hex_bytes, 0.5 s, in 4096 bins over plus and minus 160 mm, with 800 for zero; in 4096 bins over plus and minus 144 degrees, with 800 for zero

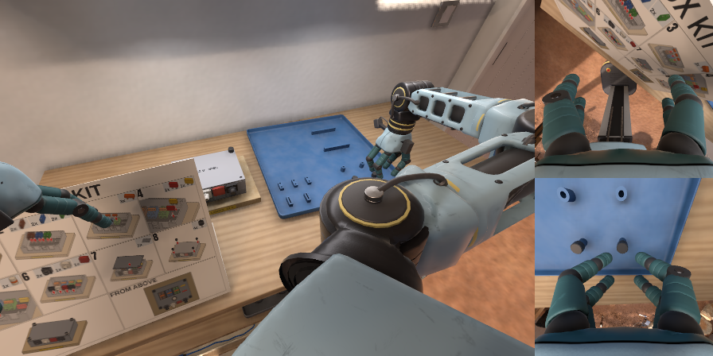R 342 477 507, 2 100 -8, 96 0 27, 29, tips 18 -23 131, 19 23 131, -19 23 131, -19 -22 131. L -281 278 145, 0 100 0, 51 0 86, 112, tips 19 66 131, 19 -66 131, -19 -66 131, -19 66 131. Base. Head -59 45. Camera 543, 0 71 70, 100 0 0

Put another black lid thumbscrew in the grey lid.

82B7EA8D68007FE7FFBEA800800800800800800800800800800800800800800800800800800000800800800800800800800800800800800800800800800800800
